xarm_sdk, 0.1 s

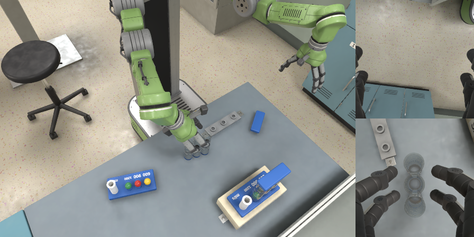R 557 -255 127, 15 47 -87, 95 -31 0, 42, tips 19 -29 147, 18 29 146, -18 29 147, -18 -29 147. L 574 240 97, 3 -2 -100, -100 -7 -3, 126, tips 18 74 147, 18 -74 147, -18 -74 147, -18 74 147. Camera 863 -557 867, -45 33 -83, 59 81 0
right.set_servo_cartesian([557.4, -254.6, 127.2, -180.0, -29.8, 72.0])
right.set_gripper_position(282)
right.move_thumb(18.6, -28.8, 146.7)
right.move_index(18.4, 29.1, 146.4)
right.move_middle(-18.4, 29.0, 146.8)
right.move_ring(-18.4, -29.1, 146.8)
left.set_servo_cartesian([573.6, 239.6, 97.1, -178.4, -1.5, -86.3])
left.set_gripper_position(850)
left.move_thumb(18.4, 74.0, 146.6)
left.move_index(18.4, -74.1, 146.5)
left.move_middle(-18.4, -74.1, 146.5)
left.move_ring(-18.4, 74.1, 146.5)

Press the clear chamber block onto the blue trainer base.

right.set_servo_cartesian([556.8, -254.7, 97.9, -180.1, -30.2, 72.0])
right.set_gripper_position(280)
right.move_thumb(18.6, -28.6, 146.7)
right.move_index(18.4, 29.2, 146.3)
right.move_middle(-18.4, 29.1, 146.8)
right.move_ring(-18.4, -29.3, 146.7)
left.set_servo_cartesian([573.3, 239.6, 97.0, -178.4, -1.5, -86.3])
